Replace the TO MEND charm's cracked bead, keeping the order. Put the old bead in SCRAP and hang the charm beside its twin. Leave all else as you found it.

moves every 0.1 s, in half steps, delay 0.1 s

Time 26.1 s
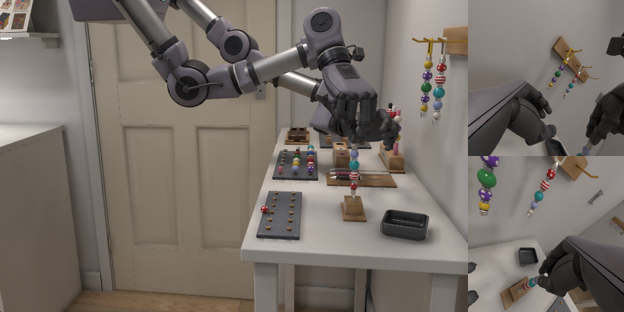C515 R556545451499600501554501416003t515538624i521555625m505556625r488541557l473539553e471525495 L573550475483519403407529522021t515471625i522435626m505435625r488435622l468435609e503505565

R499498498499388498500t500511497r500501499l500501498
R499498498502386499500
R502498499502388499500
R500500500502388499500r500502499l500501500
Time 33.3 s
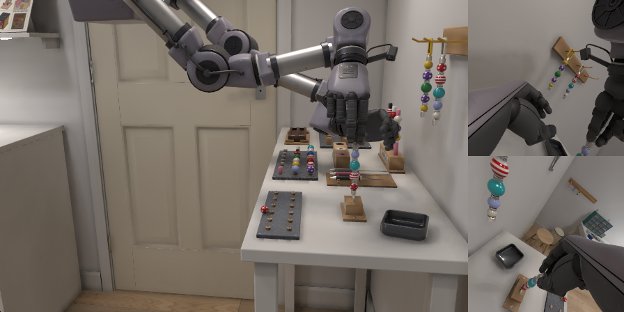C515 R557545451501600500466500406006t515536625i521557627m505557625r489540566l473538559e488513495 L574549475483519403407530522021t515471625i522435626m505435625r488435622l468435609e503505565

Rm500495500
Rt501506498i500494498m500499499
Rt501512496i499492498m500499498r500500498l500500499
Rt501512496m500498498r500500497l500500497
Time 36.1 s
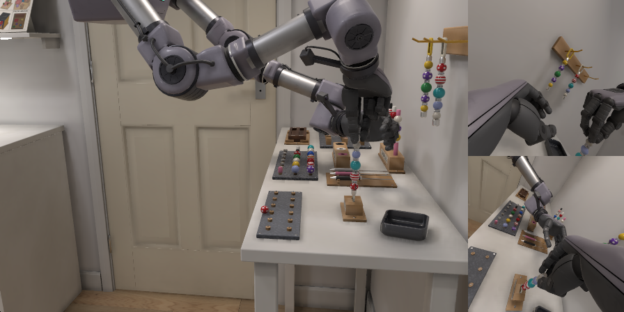C515 R556545451499600499567501574007t514535625i521557627m505557625r488543556l472540551e470518458 L573549475483519403407529522021t515471625i522435626m505435625r488435622l468435609e503505565

R501500502502612499500t501494500i501507499m500507500r500499503l500499502
R501500502499612498500t501495500r500499505l500499504
R500500500497612499500t500498500i500503499m500503500r500499506l500499504
R498500501498610501500m500499500r500499506l500499505
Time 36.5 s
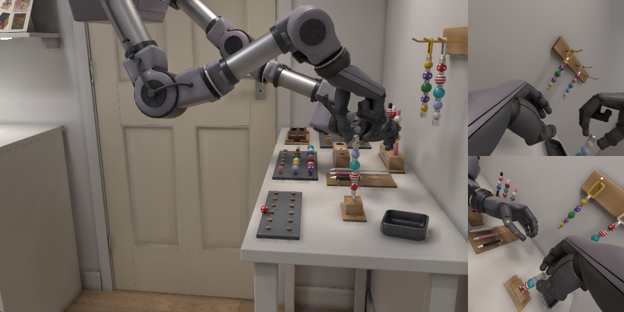C515 R556545451500600500600500501018t515530625i522564625m505564625r488541560l472539554e462527473 L573550475483519403407529522021t515471625i522435626m505435625r488435622l468435609e503505565

R501500502498610501500t500501500m500499500r500499505l500499504
R501500502498608501500l500499504
R502500504498610501500r500499502l500499502
R502502504498612501500
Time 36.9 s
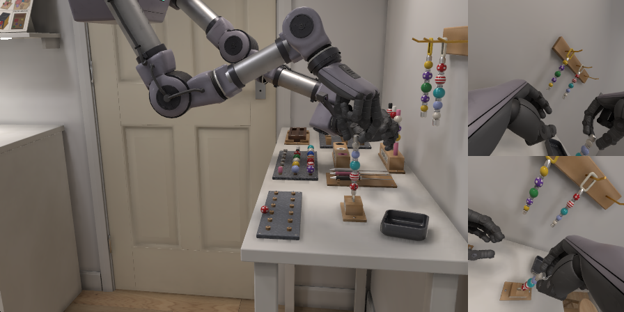C515 R556545451500600501569501428017t515531625i522563625m505562625r489540565l473538559e468526492 L573550475483519403407529522021t515471625i522435626m505435625r488435622l468435609e503505565

R502500504499610503500
R501500502499608503500t500502500i500499500m500499500
R503500501499612503500t500506500i500495500m500496500
R503500501499606503500
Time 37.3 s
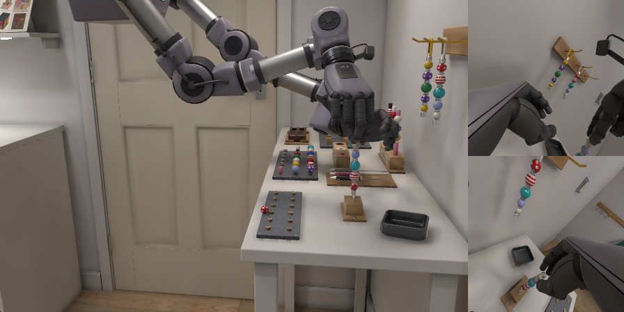C515 R557545451501600501495501400013t515533625i522561625m505561625r489540566l473538559e481518497 L573550475483519403407529522021t515471625i522435626m505435625r488435622l468435609e503505565

R500496500497570504500t500506500i500495500m500496500
R499496498497528504500t500505500i500495500m500496500
Rt500501500i500499500m500495501
Rt501504499i500498499m500499500
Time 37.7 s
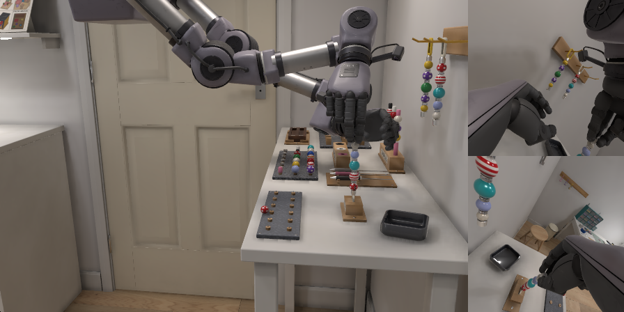C515 R556545451500600500464500407006t514536625i521558626m505557626r489540566l473538559e488512495 L573550475483519403407529522021t515471625i522435626m505435625r488435622l468435609e503505565

Rt501509497i500496498m500499498r500500499
Rt502513495i500494498m500497497r500500497l500500497
Rt501510497i500495499m500497498
Rr500500497
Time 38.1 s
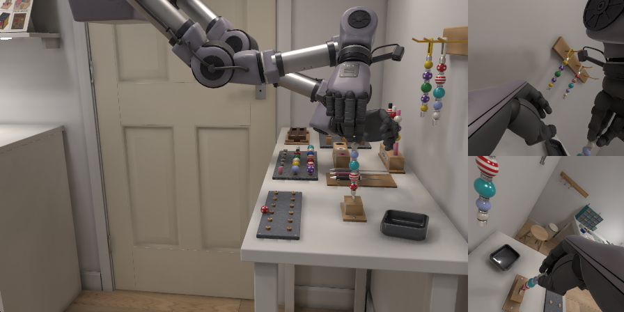C515 R556545451500600500465500406004t515539624i521558626m505557625r489540563l473538557e488512495 L573550475483519403407529522021t515471625i522435626m505435625r488435622l468435609e503505565

R501500502502482499500i500494498m500496498r500500497l500500498
R501500502502440499500l500500498
R498502501500406500500r500500497l500500498
R496502500500390500500t502511496l500501498
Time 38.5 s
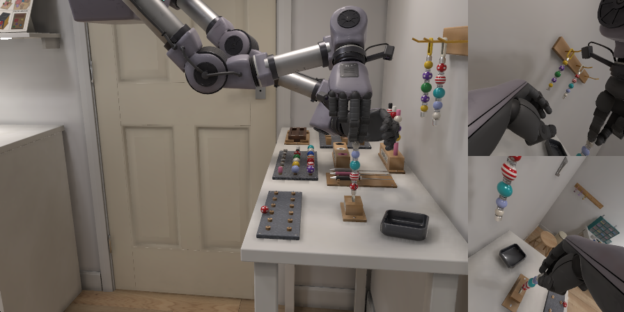C515 R557545451500600501503501400004t515538625i521557625m505557625r489540560l473538554e480518497 L573549475483519403407529522021t515471625i522435626m505435625r488435622l468435609e503505565

R497500499500388500500t502512496i499494498m500496498r500501497l500501498
R499500498499386498500l500501498
R499500498499388498500t500511496i499493497r500501498l500501498
R499500498500386500500r500501499
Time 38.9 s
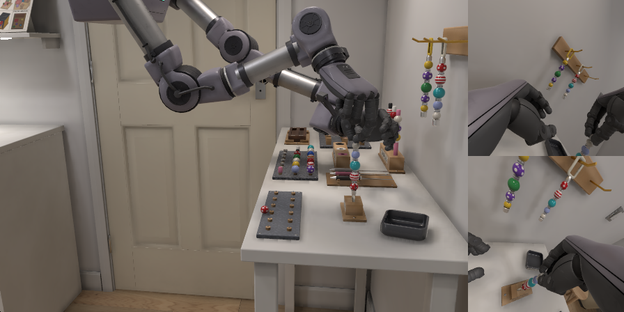C515 R556545451499600500575501434003t515539624i521557625m505557624r488541557l473539552e467527492 L573550475483519403407529522021t515471625i522435626m505435625r488435622l468435609e503505565

R500500500502386499500
R500498500502386499500
R500498500502388499500r500502499l500501500
R502500499503388501500
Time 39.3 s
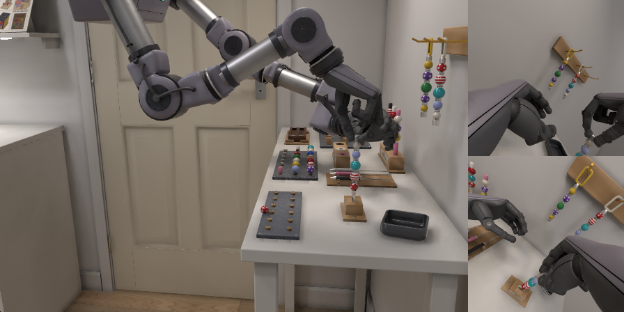C515 R556545451499600499599501511003t515539624i521557625m505557624r488542556l472540551e463527472 L573550475483519403407529522021t515471625i522435626m505435625r488435622l468435609e503505565

R501500497503384501500
R501498497503388501500
R500498500503386501500
R500498500503388501500
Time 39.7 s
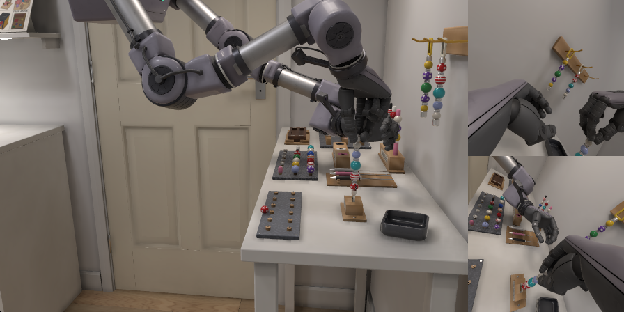C515 R556545451500600498558502581003t515539624i521557625m505557624r488543556l472540551e473516458 L573550475483519403407529522021t515471625i522435626m505435625r488435622l468435609e503506565

R500498500503406501500t500506498i500496499m500497499
R501498502503456501500t500501500i500499500m500499500
R501500502501514502500t500499500i500501500m500501500
R497502499501566502500
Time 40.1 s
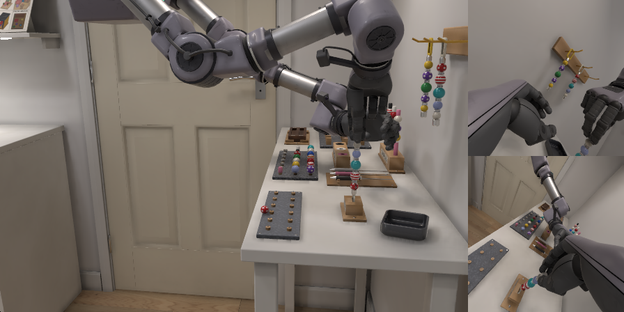C515 R557545451500600499527501596006t515537625i521558626m505558625r488543556l472540551e481510458 L573549475483519403407529522021t515471625i522435626m505435625r488435622l468435609e503505565

R497500499500598500500i500501500m500501500
R496500502500608500500t500499500i500501500m500501500
R499500503502610499500t500497500i500504500m500504500
R501500502501610497500t500496500
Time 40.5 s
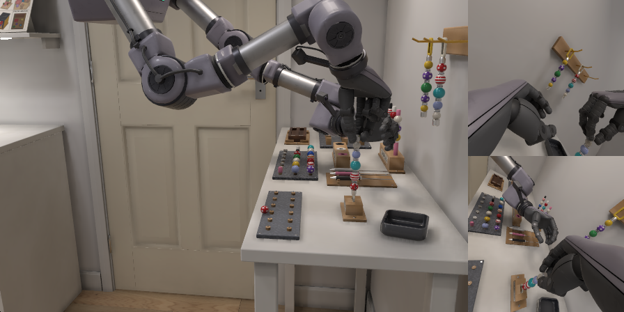C515 R556545451499600500586501551009t515536625i522560625m505560625r488543556l472540551e466522461 L573549475483519403407529522021t515471625i522435626m505435625r488435622l468435609e503505565

R501500502499610498500r500499502l500499501
R501500502499610498500t500497500i500501500r500499505l500499504
R501500502498610501500r500499505l501498505
R498500501498610501500r500499505l500498506
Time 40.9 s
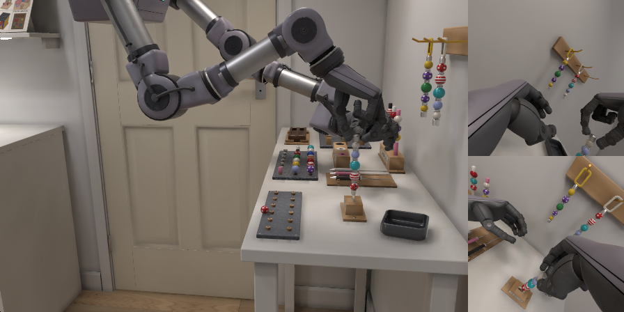C515 R556545451499600501596501473016t514532625i522563625m505563625r488542560l473539555e463528481 L573550475483519403407529522021t515471625i522435626m505435625r488435622l468435609e503505565

R501500502498610501500r500499505
R502500504498610501500r500499504l500500503
R504500503498610501500r500499503
R503498501498612501500l500500501
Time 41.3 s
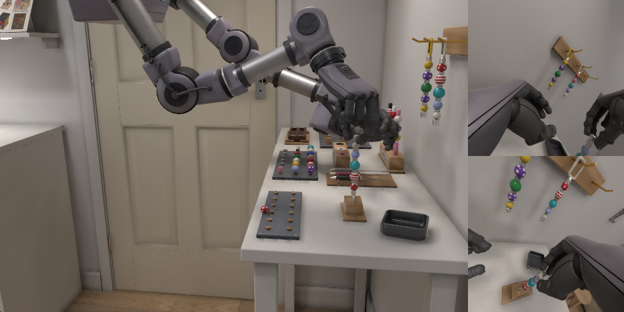C515 R556545451500600502546501411016t514531625i522563625m505563625r489541565l473538559e472524496 L573550475483519403407529522021t515471625i522435626m505435625r488435622l468435609e503505565

R503498501498610501500t501504500i500497500m500498501
R501500502499610503500t501506500i500495500m500496501
R500498500499594503500i500495500m500495500
R500496500496552502500t500505500i500495500m500494500
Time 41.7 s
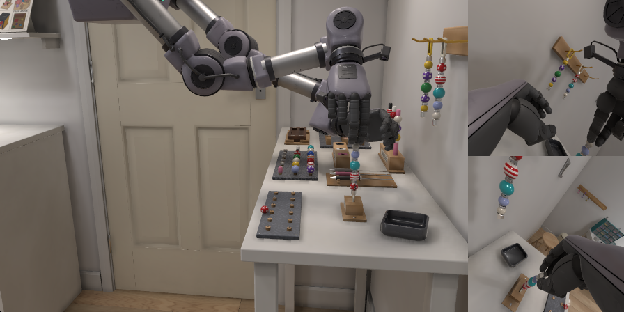C515 R557545451501600501471501404008t515536625i521559625m505559626r489540566l473538560e486514496 L573550475483519403407529522021t515471625i522435626m505435625r488435622l468435609e503506565

R500498500498516501500t500505500i499495500m500494500
R498502501501502502500t500502499i500499499m500499499
Rt501507498i500498499m500498498r500500499l500500499
Rt501512496i500496498m500496497r500500497l500500497
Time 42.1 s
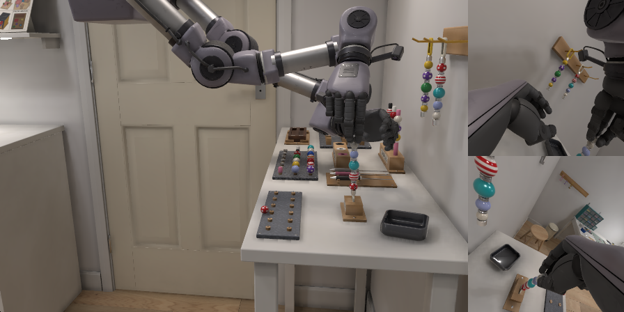C515 R557545451500600500464500407005t515537625i521557625m505557626r489540566l473538559e488512495 L573549475483519403407529522021t515471625i522435626m505435625r488435622l468435609e503505565

Rt501512495i500494498m500494497
Rt501511496r500500497l500500498
R500498500500482500500t501511496i499493498m500493497r500500497l500500498
R500500500500440500500l500500498
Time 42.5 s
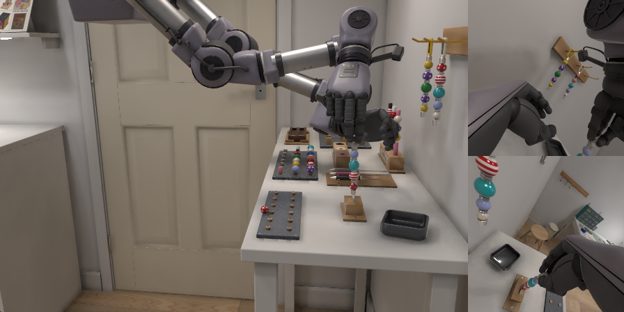C515 R557545451500600500469500405003t515539624i521557625m505557625r489540562l473538556e487513495 L573549475483519403407529522021t515471625i522435626m505435625r488435622l468435609e503505565

R498502501500404500500r500500497l500500498
R496502500500388500500
R499500498500388500500m500495498r500501497l500501498
R499498498500386500500
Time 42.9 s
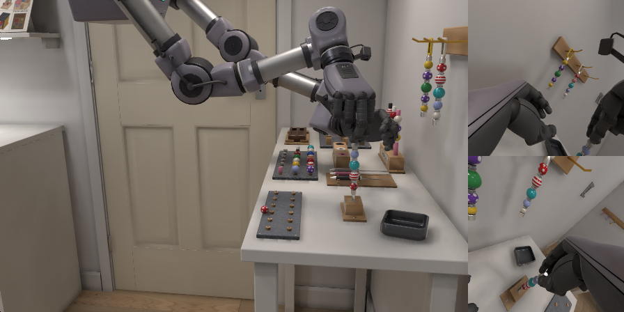C515 R556545451499600501543501410003t515539624i521557626m505556625r488541558l473538554e473524496 L573550475483519403407529522021t515471625i522435626m505435625r488435622l468435609e503505565

R500498500499388498500
R499500498499388498500r500501499l500501498
R499500498502388499500
R500498500502388499500
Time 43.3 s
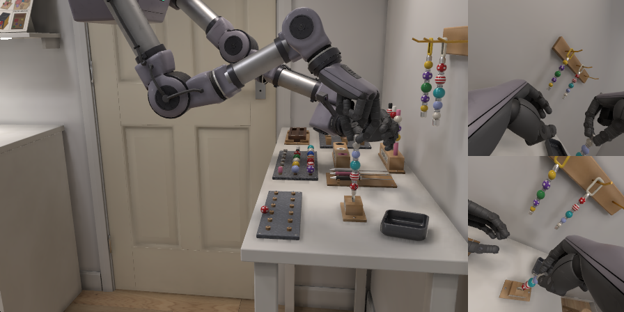C515 R556545451499600499596501471003t515539624i521557626m505556625r488542557l472539552e464528482 L573550475483519403407529522021t515471625i522435626m505435625r488435622l468435609e503505565

R502498499502388499500
R502498499503388501500
R499498498503386501500
R499498498503384501500
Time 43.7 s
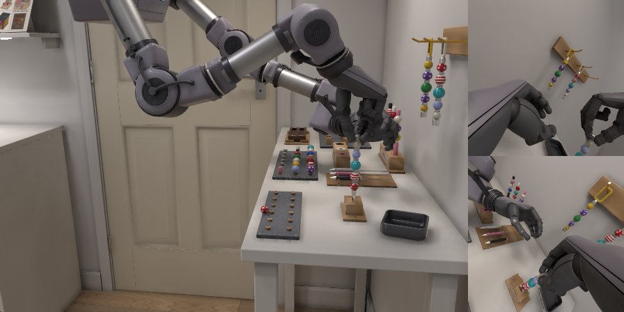C515 R556545451499600498586501550003t515539624i521557626m505556625r488542557l472539551e466522462 L573550475483519403407529522021t515471625i522435626m505435625r488435622l468435609e503505565

R502498499503384501500
R502498499503386501500
R500498500503408501500t501507498i500496499m500497499
R501496502503456501500t500501500i500499500m500499500
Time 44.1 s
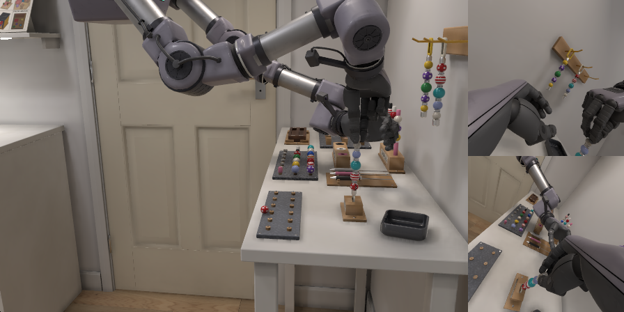C515 R557545450500600499525501597003t515538624i521557626m505556625r488542557l472539551e482510458 L573549475483519403407529522021t515471625i522435626m505435625r488435622l468435609e503506565

R501498502501514502500t500499500i500501500m500501500
R497500499500566500500
R497502499500598500500t500500499m500501499
R496502502500610500500t500499500i500501500m500501500
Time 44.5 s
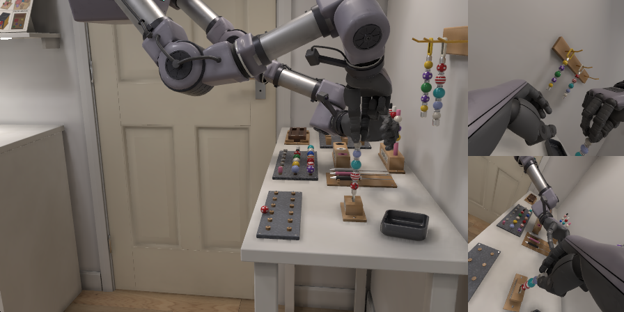C515 R556545450499600499558501581007t515536624i521558626m505558626r488542557l472539551e473516457 L573549475483519403407529522021t515471625i522435626m505435625r488435622l468435609e503505565

R499500503500610500500t500496500i500505500m500504500
R501500502501610497500t500495500m500504500r500499504l500499503
R501500502499610498500r500498506l500498505
R499500503499610498500t500498500r500498506l501498505
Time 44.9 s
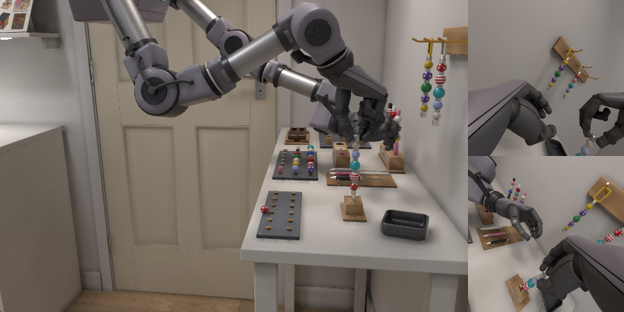C515 R556545451499600500599501514016t515532624i522563626m505562625r488541560l473538554e463526470 L573550475483519403407529522021t515471625i522435626m505435625r488435622l468435609e503505565

R501500502499612498500r500499505l500499505
R500500500498612501500
R501500502498610501500r500500502
R502498504498612501500
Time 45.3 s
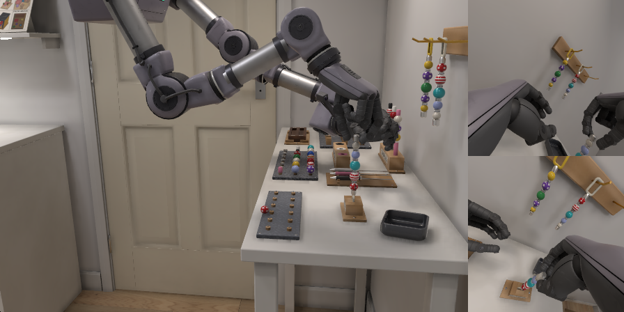C515 R556545451500600501578501437017t515531624i522563626m505563625r489540565l473537559e467527490 L573549475483519403407529522021t515471625i522435626m505435625r488435622l468435609e503505565

R502500504498612501500r500500501l500500501
R503500501498610501500
R503500501499612503500t500503500i500496500m500497500
R501498502499610503500t500505500i499494500m500495500
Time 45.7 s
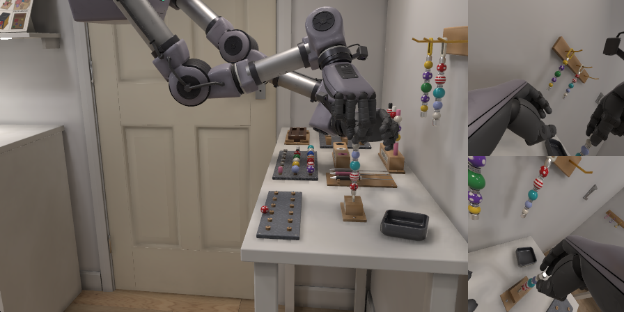C515 R557545451501600502507502400015t515532624i522562626m505562625r489540566l473537560e479519497 L573550475483519403407529522021t515471625i522435626m505435625r488435622l468435609e503505565

R500498500496592502500i499493500m500495500
R499498498496552502500t500504500i499493499m500494500
Rt500504500i499493499m500494500
Rt500499500i500498500m500494500
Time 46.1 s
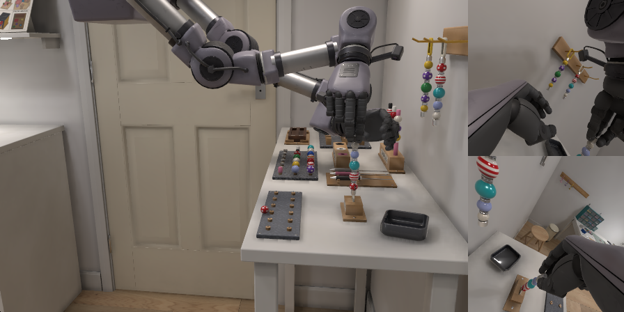C515 R556545451500600500464500407006t515535625i521555626m505556626r489540566l473537560e488512495 L573549475483519403407529522021t515471625i522435626m505435625r488435622l468435609e503505565

Rt501505498i500497499m500499498
Rt501511496i500496498m500498497r500500498l500500498
Rr500500497
Rt501509497r500500497l500500497
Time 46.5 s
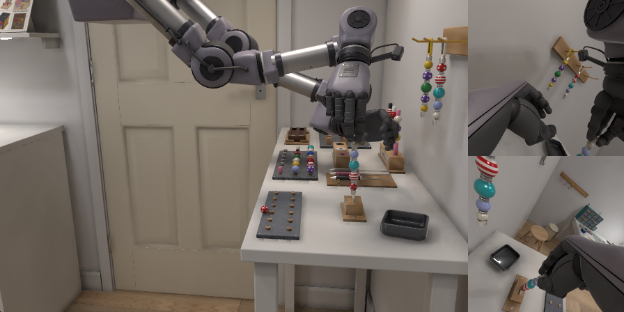C515 R556545451500600500465500406004t515536624i521555626m505556625r489540564l473537558e488512495 L573550475483519403407529522021t515471625i522435626m505435625r488435622l468435609e503505565

R500498500502496499500t501508498m500496498r500500497
R501500502503458501500i500495498r500500497l500500498
R501500502501416502500r500500497l500500498
R496502502500394500500
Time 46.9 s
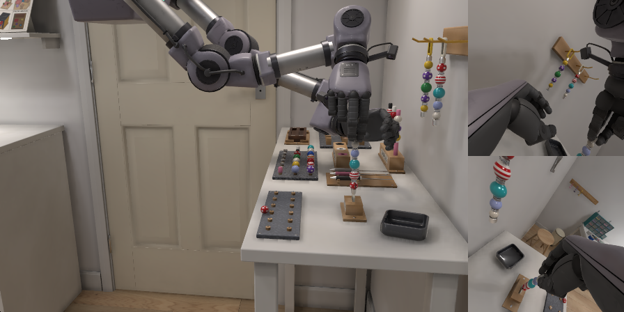C515 R557545451499600501494501400004t515536624i521554625m505556625r489540560l473537556e482517497 L573549475483519403407529522021t515471625i522435626m505435625r488435622l468435609e503505565

R497500499500386500500t501509497i500495498r500501497l500500498
R499500498499386498500t501511497i500494498m500495498l500501498
R499500498499388498500r500501498l500501498
R499500498499388498500r500501498l500501498
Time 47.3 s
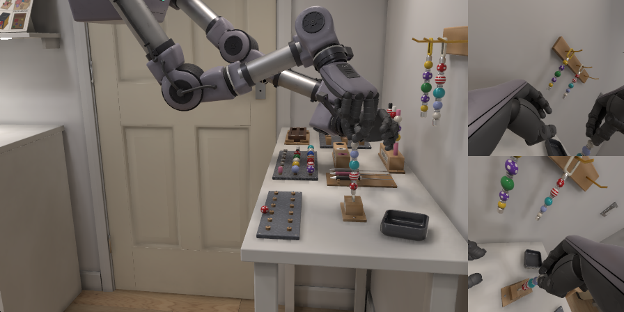C515 R556545451499600500569501428003t515537624i521555625m505556625r488541557l473538553e469526493 L573549475483519403407529522021t515471625i522435626m505435625r488435622l468435609e503505565

R499500498502386499500r500501499
R502498499502388499500
R502498499502386499500r500501499l500501499
R500500500503388501500
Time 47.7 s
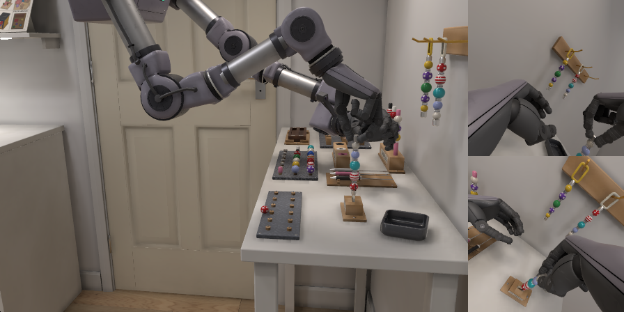C515 R557545451499600499600501503003t515537624i521555625m505556625r488542556l473539552e463527474 L573550475483519403407529522021t515471625i522435626m505435625r488435622l468435609e503505565

R499500498503386501500
R502498499503386501500
R502498499503386501500
R500500500503386501500
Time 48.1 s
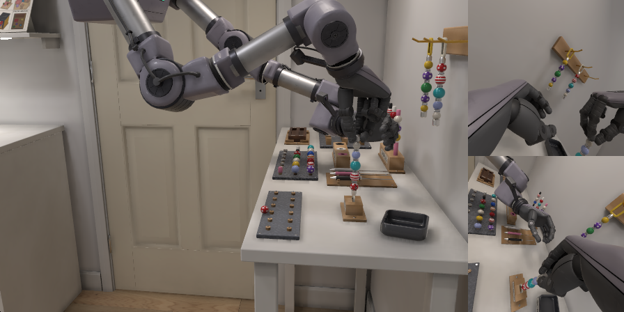C515 R557545451500600498564502577003t515537624i521555625m505556625r488543555l472539551e471517458 L573550475483519403407529522021t515471625i522435626m505435625r488435622l468435609e503506565

R500500500503394501500
R500498500503428501500
R499498503503472501500
hold
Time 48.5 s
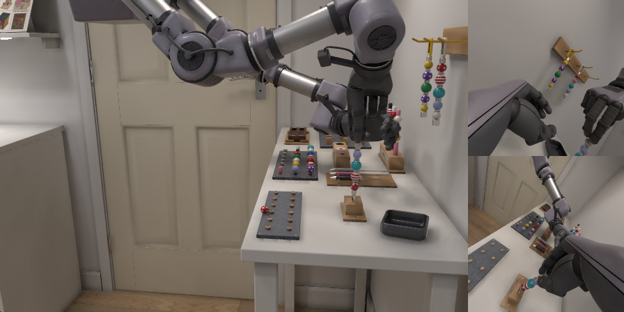C515 R557545451501600500517500599003t515537624i521555625m505556625r488543555l472539551e484508458 L573549475483519403407529522021t515471625i522435626m505435625r488435622l468435609e503505565

hold
R502498499
hold
hold
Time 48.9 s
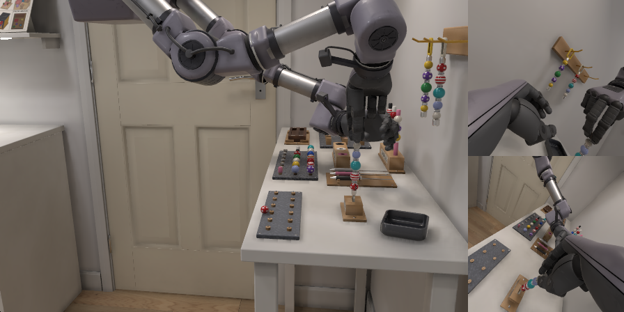C515 R557544451500600500517500599003t515537624i521555625m505556625r488543555l472539551e484508458 L573549475483519403407529522021t515471625i522435626m505435625r488435622l468435609e503505565

R500498500
R500494500
R500492500
R500492500
hold
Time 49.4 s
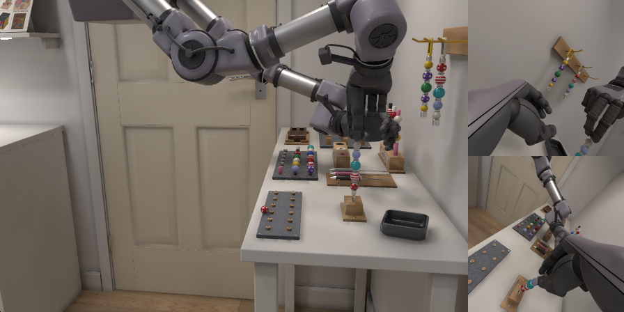C515 R557543451500600500517500599003t515537624i521555625m505556625r488543555l472539551e484508458 L573549475483519403407529522021t515471625i522435626m505435625r488435622l468435609e503505565

hold
hold
R494486501
R484476504
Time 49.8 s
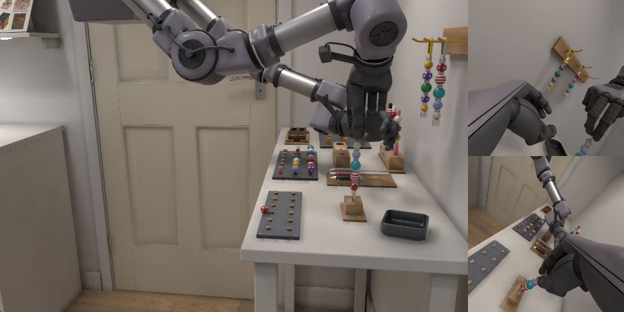C515 R556543451500600500517500599003t515537624i521555625m505556625r488543555l472539551e483508458 L573550475483519403407529522021t515471625i522435626m505435625r488435622l468435609e503505565

R460488509
R438510519
R422528522
R419540521
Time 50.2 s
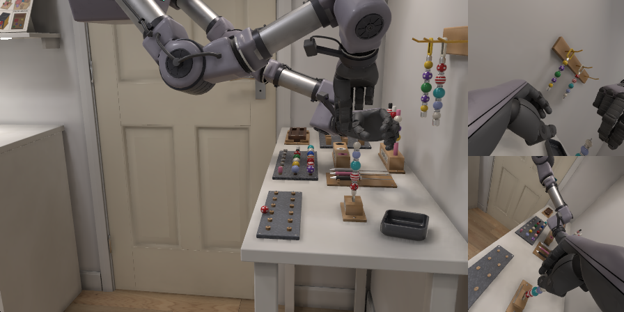C515 R547542454501600499517500599003t515537624i521555625m505556625r488543555l472539551e471516456 L573550475483519403407529522021t515471625i522435626m505435625r488435622l468435609e503505565

R429558519
R441574517
R452584516
R457586513
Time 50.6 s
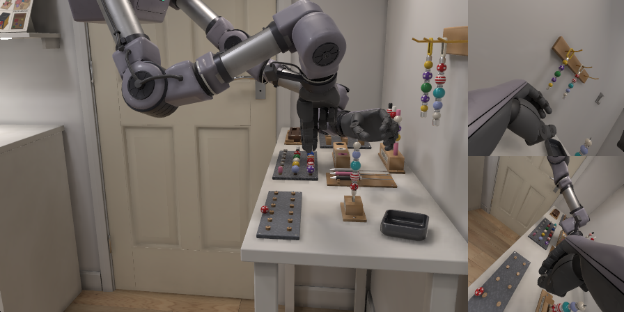C515 R531557458500600500517500599003t515537624i521555625m505556625r488543555l472539551e455524457 L573549475483519403407529522021t515471625i522435626m505435625r488435622l468435609e503505565

R461582511
R464570509
R472554507t500511496l500501500
R479540504
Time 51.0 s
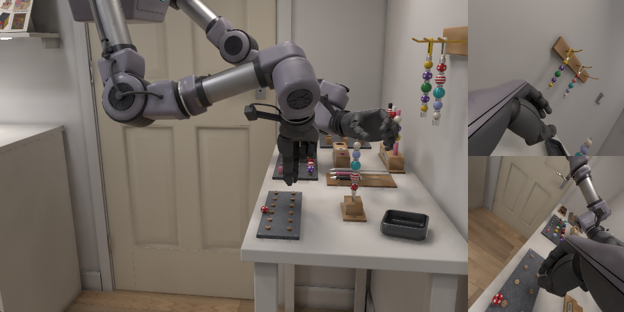C515 R524571460500600500517500599003t515537624i521555625m505556625r488543555l472539551e447528460 L573550475483519403407529522021t515471625i522435626m505435625r488435622l468435609e503505565

R489522501
hold
Rt500507498i500495499m500497499
Rr500500501
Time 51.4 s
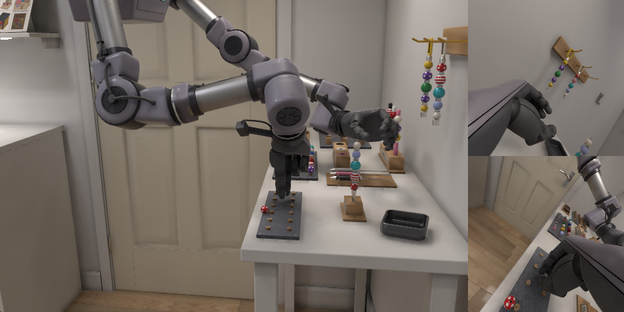C515 R522575461500600500517500599003t515537624i521555625m505556625r488543555l472540551e445529460 L573549475483519403407529522021t515471625i522435626m505435625r488435622l468435609e503505565

R501500502i500495498
R501506502
R501512502
R501514502
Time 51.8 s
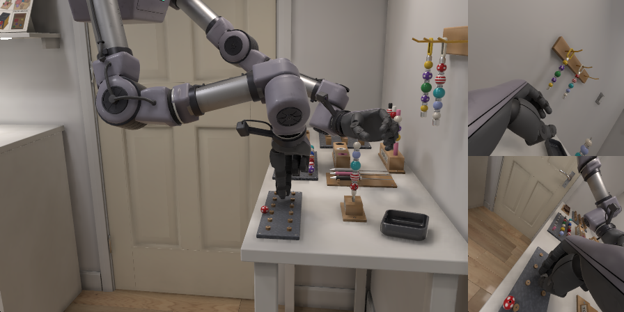C515 R522576461500600500517500599004t514537624i521554625m505556626r488543556l472540551e446529461 L573549475483519403407529522021t515471625i522435626m505435625r488435622l468435609e503505565

R501514502
R500510500
R499506498t501506498i500497499m500497499
Rt500502500i500499500m500499500
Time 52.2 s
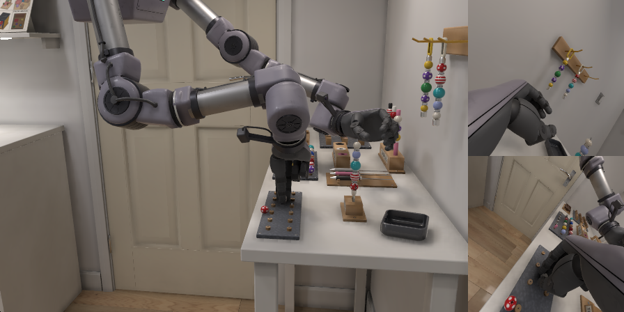C515 R522579461500600500517500599004t514537624i521554625m505556626r488543556l472540551e446529462 L573550475483519403407529522021t515471625i522435626m505435625r488435622l468435609e503505565

Rt500499500i500501500m500501500
hold
Rt500499500i500501500m500501500
Ri500501500m500501500
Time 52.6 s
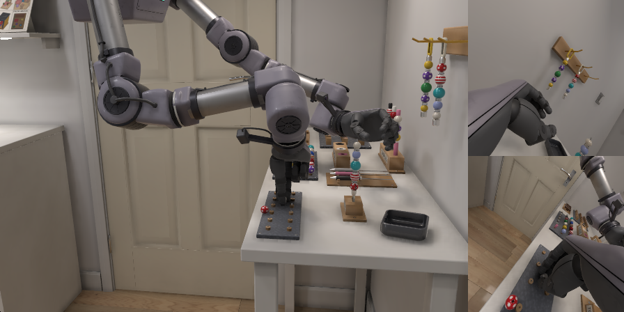C515 R522579461500600500517500599007t514535624i521556626m505557626r488543556l472540551e446529462 L573550475483519403407529522021t515471625i522435626m505435625r488435622l468435609e503505565

Rt500497500i500503500m500503500
Rt500494500i501508500m500507500r500499503l500499502
Rt501495500r500498506l500499504
Rr500498506l500499504
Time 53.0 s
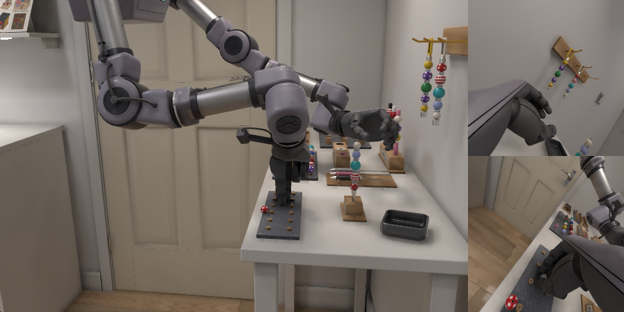C515 R522579461500600500517500599016t514531625i522561626m505562626r488542558l472540552e446529462 L573549475483519403407529522021t515471625i522435626m505435625r488435622l468435609e503505565

Rr500499505l500499505
Rr500499504
Rm500500499l500499503
Rl500499502
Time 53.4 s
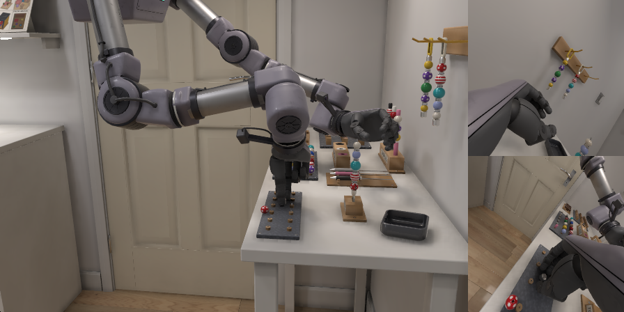C515 R522579461500600500517500599020t515529625i522564626m505565626r489540565l473538558e446529462 L573550475483519403407529522021t515471625i522435626m505435625r488435622l468435609e503505565

Rr500500501
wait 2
R501488502
R501474502
R500456500
